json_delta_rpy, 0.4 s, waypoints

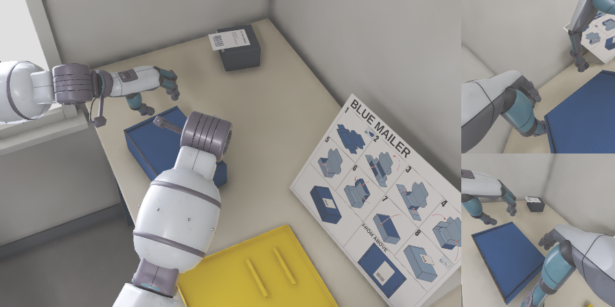R 719 -66 142, -17 20 -96, 90 44 -7, 119, tips 21 -23 147, 30 128 154, 6 127 154. L 739 141 147, 44 6 -90, -89 15 -42, 50, tips 21 -21 154, 30 -92 155, 6 -90 155. Base. Camera 290 -752 1141, 38 51 -77, 80 -60 0

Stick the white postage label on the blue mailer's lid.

{"right": {"position": {"x": 12.2, "y": 12.2, "z": 12.5}, "rotation": {"roll": -13.4, "pitch": -1.6, "yaw": 8.7}, "grip": 0.84, "thumb": {"thumb_x": -0.2, "thumb_y": 16.2, "thumb_z": 6.7}, "index": {"index_x": -0.1, "index_y": -17.2, "index_z": 0.9}, "middle": {"middle_x": 0.0, "middle_y": -16.8, "middle_z": 0.7}}, "left": {"position": {"x": 82.2, "y": 68.2, "z": 7.4}, "rotation": {"roll": 3.0, "pitch": -12.7, "yaw": -3.0}, "grip": 0.29, "thumb": {"thumb_x": 0.5, "thumb_y": -10.8, "thumb_z": -1.5}, "index": {"index_x": 0.0, "index_y": 12.5, "index_z": -1.5}, "middle": {"middle_x": 0.0, "middle_y": 8.8, "middle_z": -1.0}}}
